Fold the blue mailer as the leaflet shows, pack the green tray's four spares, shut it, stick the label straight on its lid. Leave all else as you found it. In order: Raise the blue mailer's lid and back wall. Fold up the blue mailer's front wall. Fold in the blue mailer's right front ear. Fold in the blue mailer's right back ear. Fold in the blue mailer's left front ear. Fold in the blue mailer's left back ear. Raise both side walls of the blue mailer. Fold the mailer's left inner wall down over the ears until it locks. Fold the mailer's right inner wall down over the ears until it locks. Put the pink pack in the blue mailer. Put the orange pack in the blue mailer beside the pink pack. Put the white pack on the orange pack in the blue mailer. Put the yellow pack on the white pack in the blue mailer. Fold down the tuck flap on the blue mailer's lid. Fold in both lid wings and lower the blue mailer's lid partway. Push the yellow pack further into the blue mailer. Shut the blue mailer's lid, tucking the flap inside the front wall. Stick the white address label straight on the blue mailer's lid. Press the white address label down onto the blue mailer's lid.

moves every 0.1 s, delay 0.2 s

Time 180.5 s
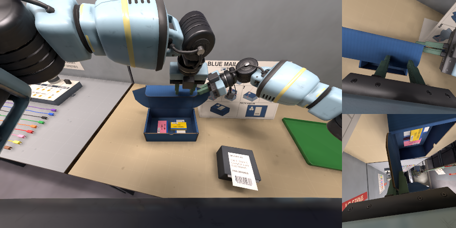C548 R525584354415553504499507400002e611552287 L512569341501594534600500498045e439514297 E500548

L500500500
hold
R500500500500500500540
R500500500500500500540 L488498502497496498500
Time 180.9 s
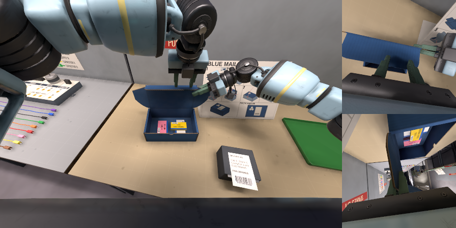C548 R525584354415553504500507400002e611552286 L511563342501595532600500498045e439512296 E500548

R500500500500500500540 L472495505494490495500
R503500500500501496527 L460494508492485493500
R507501500500501490500 L455493508490483492500
R511501500500501486500 L451494509488479491500e463504497
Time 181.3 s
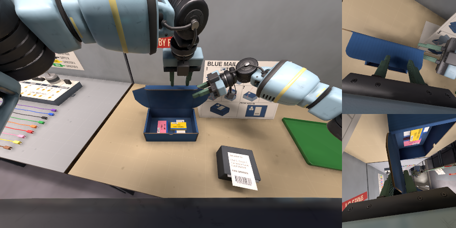C548 R525584354415553504499507400032e611552287 L506562343502596528600497505045e434513296 E500548

R512501500499501485500 L448496510487474489500e461506495
R513501500499501485500 L446500511486467487500e461509495
R513503500500501485500 L447506512484460487500
R512499501501501485500 L451506512484456487500
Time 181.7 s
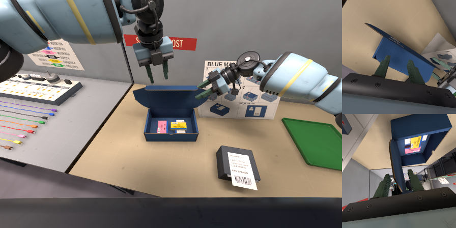C548 R529584354426567505499507400045e611546287 L485559348509599513592486537045e418515295 E500548

R513501499500501485500 L454509511484456486500
R513500500500501485500 L462516511487457488500
R513500500500501485500 L472526511490457491500
R513500500500500485500 L487533508494469495500e483511494
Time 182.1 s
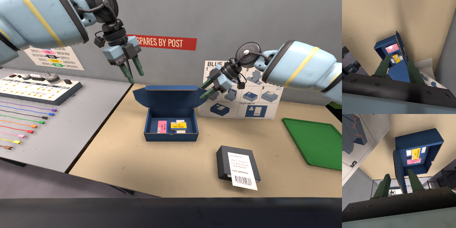C548 R535585354445583507499507400045e609537288 L461563353529596500541487590045e399523291 E500548

R513499500500500485500 L501532504498487498500e494509499
R510499500500501490500 L509530502
L511530501
R501500500500500499500 L509521501
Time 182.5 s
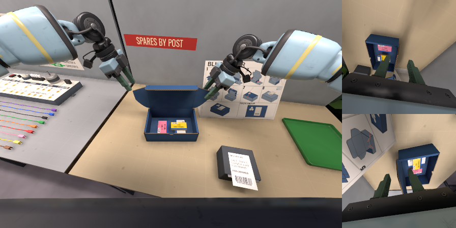C548 R540584354462592507500507400045e606532289 L457574356535594504505494600045e395527290 E500548

hold
L500501500
hold
R499500500500500500496 L500500500500500500496
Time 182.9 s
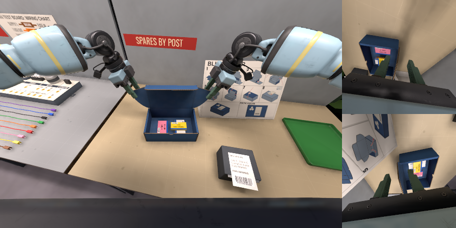C548 R541584354466594507499507400045e606531289 L460583356535594504505494600045e396531291 E500548

R500501500 L500500499501498500500
R501501500501500500496 L500500497502496500496
R502500500501500500496 L499500496
R501500500501500500496 L500500498500498500496
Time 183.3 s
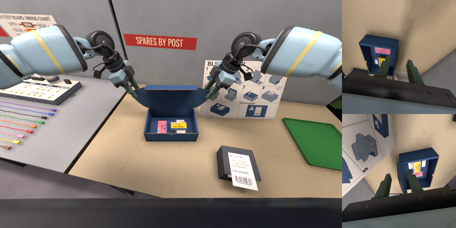C548 R541584354466594507499507400041e606531289 L460583356535594505504493600041e395531291 E500548

R500500500500501500496 L500500500
R500500500500502500496 L500500500500498500496
R500500498500504501496 L500500499500496500500
R500500497500506501496 L500500497500494500496
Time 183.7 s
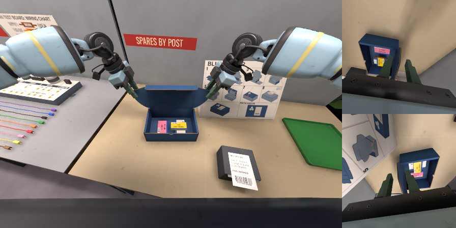C548 R541584354466594508499508400033e606531288 L460583355535594507501492600033e394530290 E500548

R500501494500512501496e507494494 L500500493500487499500
R499501491500521502496e510491491 L501501490501478498496
R496501487500528502496e510489490 L503501487501471498500
R494500485500532503496e508483489 L506501485500467498496e492481489
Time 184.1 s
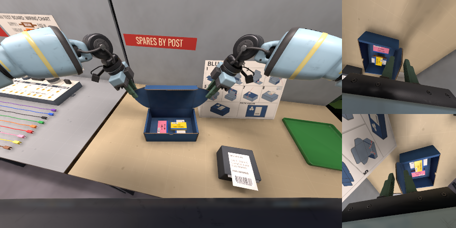C548 R541584353466593512488508401025e608529287 L460583354534593511489492599025e392529288 E500548

R493502485499535503496e503479490 L508502486500464497500e497479493
R491501486499536503496 L509501487500463497496e504479495
R489502487499536503496 L510501488500464497500
R487501489500536504496 L513500490501464497496
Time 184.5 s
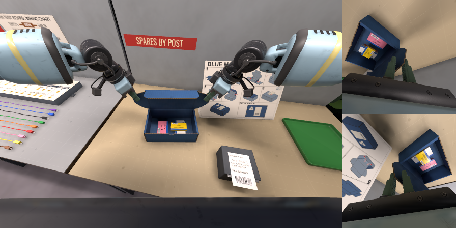C548 R539585347472592527444507417017e612523283 L462584349528592527445493583017e388522284 E500548

R485501491501536503496 L516500491501464497500
R484502491502536503497 L516501492502464497497
R484503492504535504497 L516502492505465496500
R485504492506532504500e473490511 L514503493507468496497e530489510
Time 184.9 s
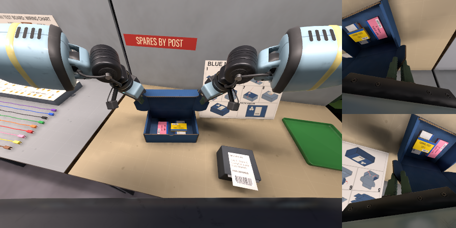C548 R534585342485591539410504457010e606516284 L467584343515591539410496544010e394515285 E500548

R488505493509528504497e475492510 L513504493509472496500
R488507491512520504500e478498510 L510506494513478497500
R490509492514513501500e479499510 L509510494515484500500
R492510494515508499500 L507511497515489503500
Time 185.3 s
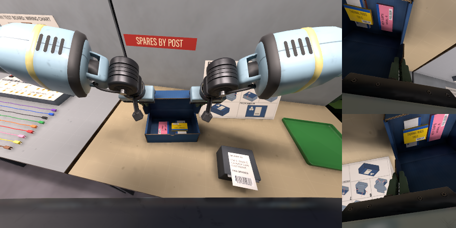C548 R529587339500584554400497504003e597513288 L473586340503584553400504499005e403511288 E500548

R493512496515506498500 L506513499515492504506
R495513499514504497506 L505514502515494505500
R495515501513503497500 L504514503516494506500
R496517502512502498500e477515515 L503516504516495507500e535514519
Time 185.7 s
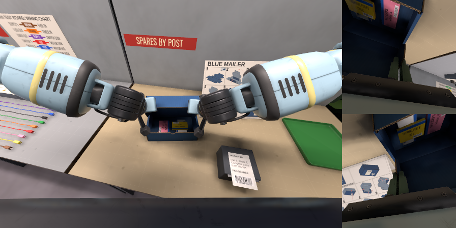C548 R528591337501568573401493508002e593516292 L473590338503570571401511494006e405514291 E500548

R496518503510502498500 L502517505516496507500
R497515502504501498500 L501515505510497506506
R497512500499500498506 L500513504505497505506
R497509499496500498500
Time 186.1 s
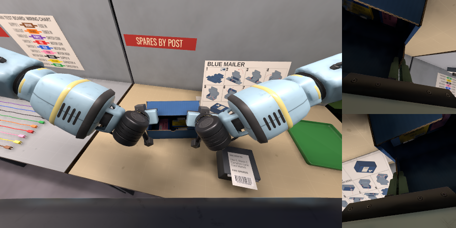C548 R528595338502550587401492507002e588522296 L474594338502554584401510496005e411519295 E500548

L500509505500496503506
hold
hold
hold
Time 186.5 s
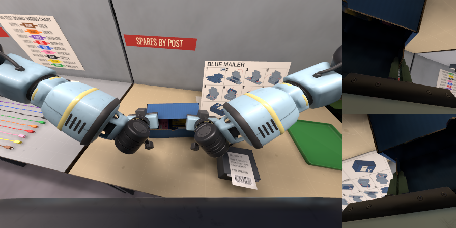C548 R528597338502545589400494505002e586524297 L474595338502549587400508498004e413521297 E500548

hold
R497505501494501499540
R497505500493501499540
R499500498494501499539
R501495493495499498500
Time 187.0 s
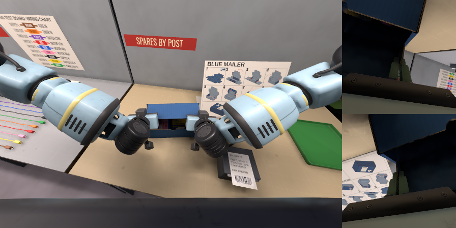C548 R527597337502546589400494505011e586525297 L474595338502549587400508498004e414521297 E500548

R503492488496498498500
R505491485497497497500
R513491487495497497500
R521493491493497497500
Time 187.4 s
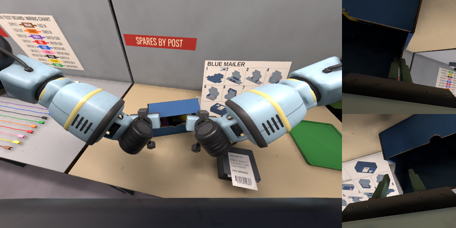C548 R527596334502552586400496504050e588522296 L475596338499548588400506496005e416521297 E500548

R531495497491497498500e546500476
R536496501489497496500e557507470
R533491503486490489500 Le501499500
R525484504484482481500e524472468
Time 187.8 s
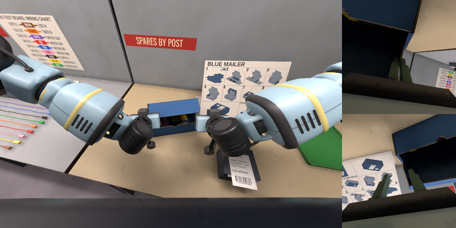C548 R536593330500559580400500500050e601518289 L475596339500548588400507496005e416522297 E500548

R514476506485476479500e510465472
R505485502484474480500 L497505500498499500506
R498477505486473482500
R492481504486472483500e492487497
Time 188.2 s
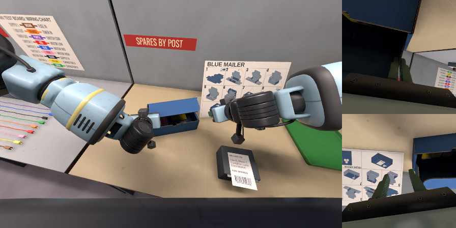C548 R547587331499576565406521475050e613510275 L475596339498548588400506495006e416522297 E500548

R489481504486472483500e494502507
R484484504486471483500e491512517
R472487505486468485500e477508524
R458492506484465486500
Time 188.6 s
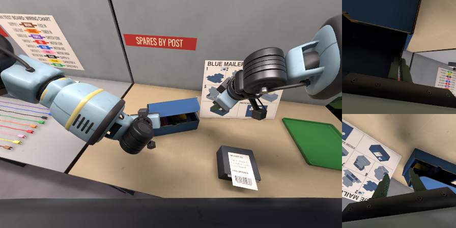C548 R545578332498588547432533435050e610504273 L474596339498548588400506495006e416521297 E500548

R448496507484463488500
R445502505485466491500
R454507504490479495500
R462508503495491498500
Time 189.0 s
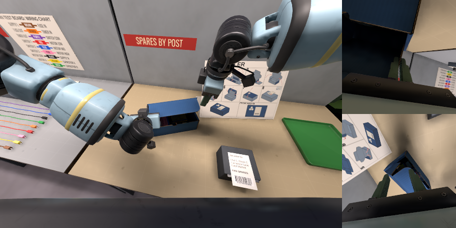C548 R529574335499597524480523405050e595506285 L474596339498548588400506495006e416521297 E500548

R467509502498498499500e469504510
R473509502498500500500e474503507
R484506502
hold
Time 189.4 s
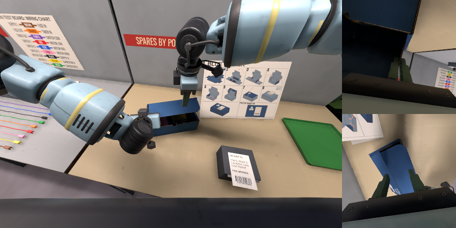C548 R511577336500599513500513401050e578510294 L474596339498548588400506495006e416521297 E500548

hold
hold
R505504505500488500500
R509508510499478500500
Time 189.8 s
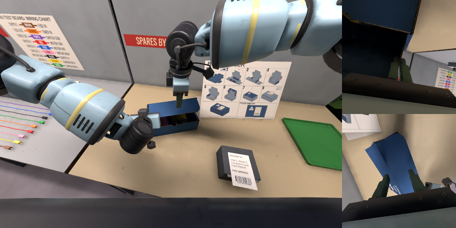C548 R507578337500599512500512401050e574511295 L474596339498548588400506495006e416521297 E500548

R508511509498483500500
R503512504
R500511502
R499509501
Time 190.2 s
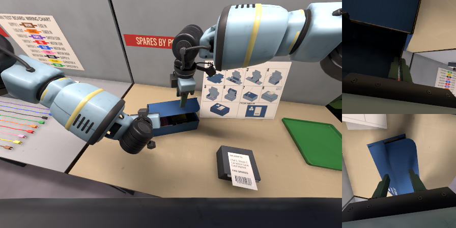C548 R510581339498599510521510403050e576514296 L474596339498548588400506495006e416521297 E500548

R499505501
hold
hold
L498503500497499500540
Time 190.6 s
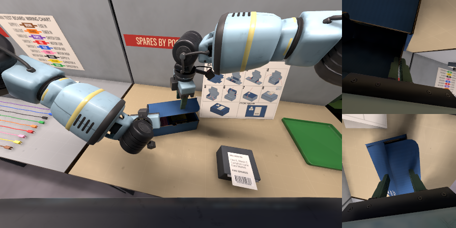C548 R510584340498599510521510403050e576516297 L474597339498548588400506495006e416522298 E500548

L498502499497499500540
L498499497497500501540
L500494494497501501540
R498504499 L500490488497502502540
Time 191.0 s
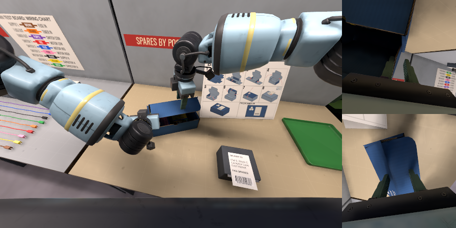C548 R510584340498600510521510403050e577516296 L473597338498550587400505495039e416521297 E500548

R497506499 L497487485497503502537
R496508500 L490486487495503502500
R496508500501501501500 L481488491493503503500
R498508499503501501500 L470491497491502502500e452496478
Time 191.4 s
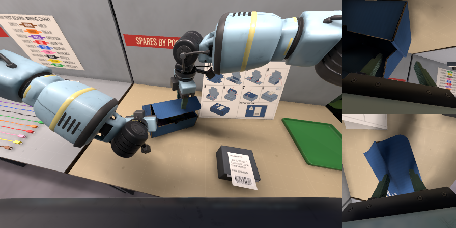C548 R510584340498600510522510403051e576516297 L471595333500553585400502498089e413519295 E500548

R500507498504500501500 L462497501487500501500e441512474
R501505498504500501500 L457507502481489499500e450521478
R502504498504501501500 L456517504474479497500
R503506498503501500500 L463530514470483495500
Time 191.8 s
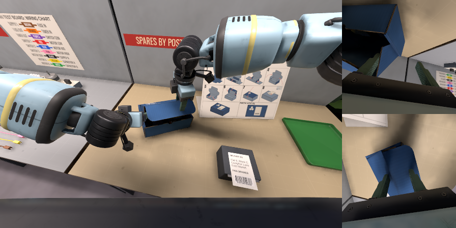C548 R509586340496599516522516404050e578516296 L457593332497569573400501496091e390520285 E500548

R504505498503501500500 L469532528470490494500
R500503500504500500500 L475534536472495493500
R499501502504500500500 L481534538474498493500
R499501501503500501500 L486533544479498494500
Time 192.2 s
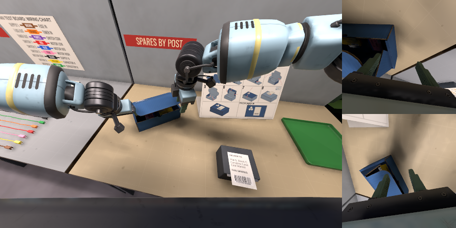C548 R510588339495597522521522405050e580515296 L445603342500591541402508482090e383526283 E500548

R500501502503500501500 L494528549485498495500
R501501503504500501500 L504522549489499496500
R500500502505500501500 L516516545491500496500
R500500501505500501500 L533511536494500497500
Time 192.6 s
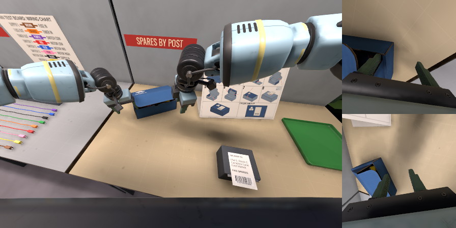C548 R510588339494596527521528406050e581515295 L443613361513597521403517480090e392537291 E500548

R500500500504500501500 L550505523498499498500
R501500501504500501500 L560501515500499499500e550503517
R501500501504500501500e503495497 L563499510501500499500
R500501500504500501500 L564497507
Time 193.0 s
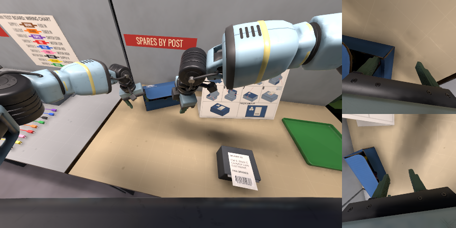C548 R510588339493594533520534408050e582514294 L458615372518597516405522479090e407543298 E500548

R500500501505500501500 L565497504
R501502501505500501500 L552498498500500501500
R501503500506500502500 L534500492
R500505501506500502500 L516501492
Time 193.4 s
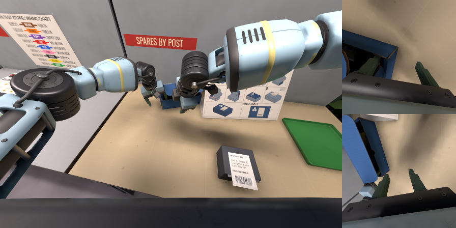C548 R510587339492591540520540411050e582512293 L484613374520596517405523480089e428544303 E500548

R499506501506500501500 L506501493
R500509502507500501500 L502501495
R500511503508500502500
R500511504508500502500
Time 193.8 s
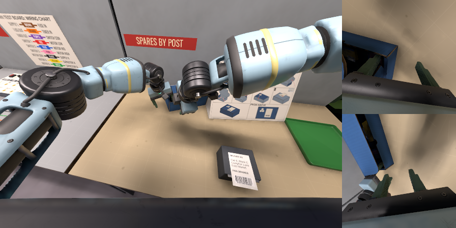C548 R510590340490586549519550416050e583512293 L491614371520596517405523480090e433543303 E500548

R499508506508500502500
R498505505507500502500e497503502
R499502504505500501500
R499499503504500501500
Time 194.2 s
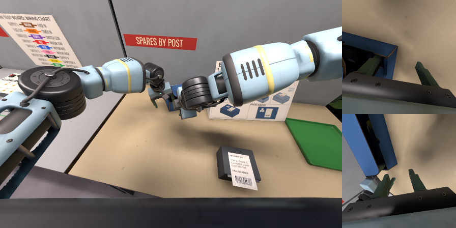C548 R509593342487580558517559421050e583515294 L491613370520597517405523480090e433543303 E500548

hold
hold
L500500500
hold
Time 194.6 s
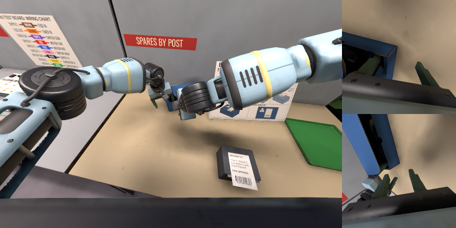C548 R509594343486577562516563424050e583515295 L491614370519597517405523480090e433544303 E500548

R504497499499500499500
R510492496497500499500
R514488493495500499500
R515486492494500499500
R515486493494500499500 L499500499
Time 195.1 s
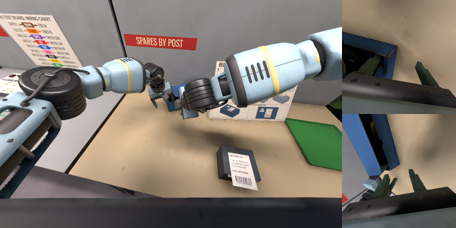C548 R512591341487579559517561422050e585514293 L491614370519597517405523480090e433543303 E500548

R515487493495500499500 L497501496
R516485492494501499500 L494500492
R518482491493501498500 L493500487500498500500
R515482491492500498500e511489488 L491500484500497500500
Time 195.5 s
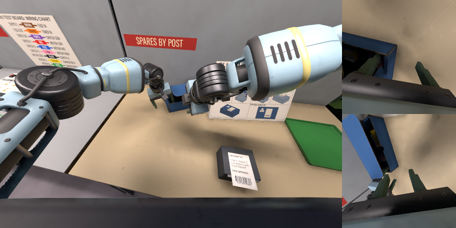C548 R518585338488584553518554418050e591510289 L490614369519597517405523480090e431543303 E500548

R508484493490500498500e503490492 L491501480500497500500
R499488495489501497500 L490500476500496500500
R491493497488501497500 L489500471499495500500
R486495498488501497500 L487500467499495500500
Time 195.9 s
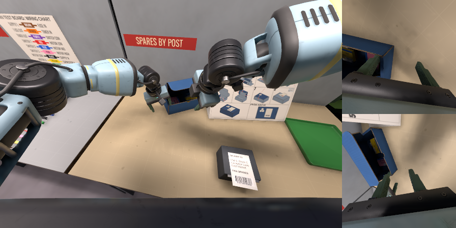C548 R523578334491591541518542411050e596505284 L486613362519597518406523475090e423539302 E500548

R482497499487500497500 L486500464499495500500
R480498500487500498500 L485500462500495501500e477482490
R479498500488501498500 L483500462500496501500e478482489
R484498499491501498500 L481500463499497500500
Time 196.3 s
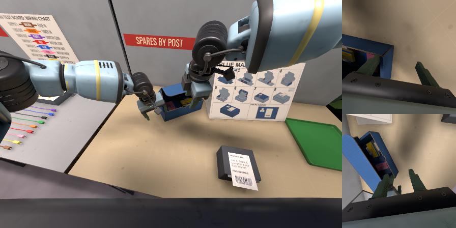C548 R517576333495597523519523405050e588505288 L481613347517597519408523468090e412533299 E500548

R492500500495500499500 L478501465
R493502500 L475500468499501500500
R487502500 L472500472499503501500
R481502500 L469500478500505500500
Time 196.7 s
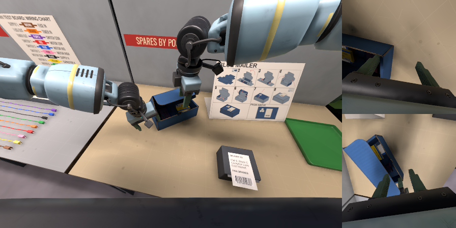C548 R512576334497599511519512403050e580507292 L472614332517597520409523464090e402527294 E500548

R479503500 L466501483500507500500
R479504500 L466501489499509500500e465512477
R479504500 L467501495499509501500e469512478
R479504500e480500502 L469501498499509501500e477506481
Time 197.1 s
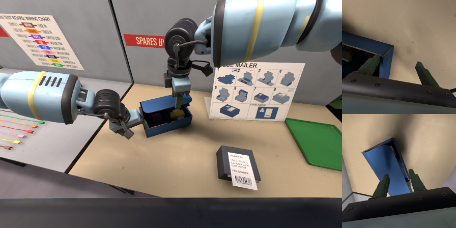C548 R502577334497599512519512403050e571508294 L457613323519597518406523474090e383528282 E500548

R479503500 L473500501500509500500
R480502500501500500500 L480500503500507500500
R480505499 L485501502499504500500
R484503500 L492500501500502500500e495505495
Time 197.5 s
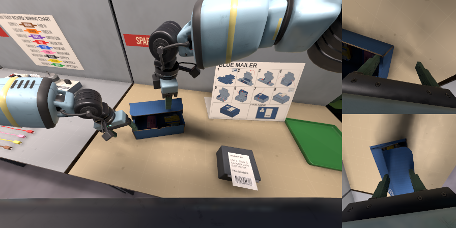C548 R494578334497599512519512403050e565509295 L446613323521596516404523485091e376530276 E500548

L496500501e498505498
R498500500
hold
hold
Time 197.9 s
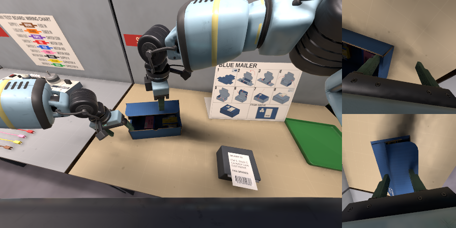C548 R489579334498599512519512403050e559510295 L443614323521597515403523488090e373532273 E500548

R501492492503497499530 L500495501500505500500
R503485481506494499500 L500490502499510500500
R505486468512489498500 L498486500500507500500
R506493459517483496500 L497486496500503500500
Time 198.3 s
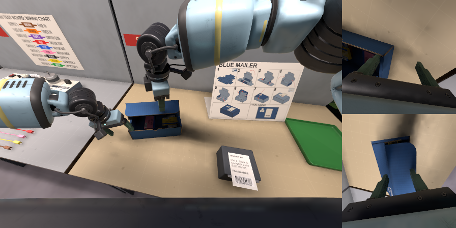C548 R490577331498599515522515404062e560509294 L443612323522597514403523493090e373532273 E500548

R506501459519477492500 L493488489
R505508467519472488500 L490491484
R504515474518467484500 L483497486
R503519480517464481500e484498498 L476501492
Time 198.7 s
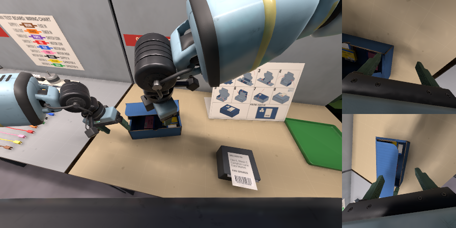C548 R492576314498591542555536425080e563495286 L440607320522597513403523497090e369531268 E500548

R501522488517464479500e480504502 L477509507
R500525495518465479500e473503500 L484516523
R499530511518467476500e470513506 L494522535
R497533526518470474500e470525512 L503522539
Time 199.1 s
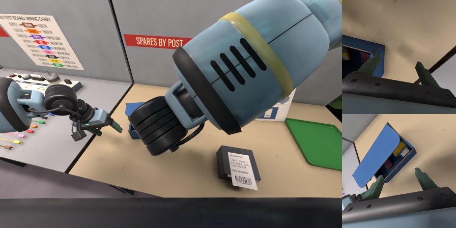C548 R492583308496579561590530468080e557494286 L432609320522597513403523497090e365533263 E500548

R496532531514478481500e477528513 L509518532
R496525527507489490500e494529516 L510510520
R497519523503496496500e503528516 L508503510
R499517519e503520511
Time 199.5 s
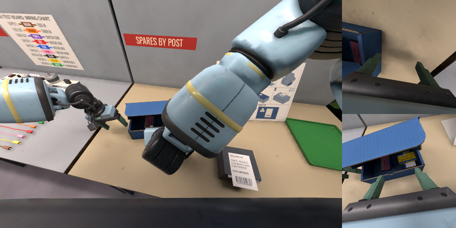C548 R491598319492565576600501510080e545505291 L434617335522597513403523497090e374536275 E500548

R499511512
R499504505
hold
hold
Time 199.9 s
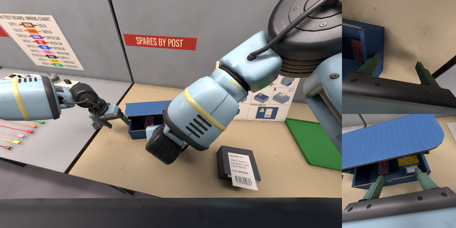C548 R490603325492564576599500510080e546511294 L435617336522597513403523497090e375536276 E500548

R496504507
R492509515500499500500
R493514519e502518508
R496516520e507525512
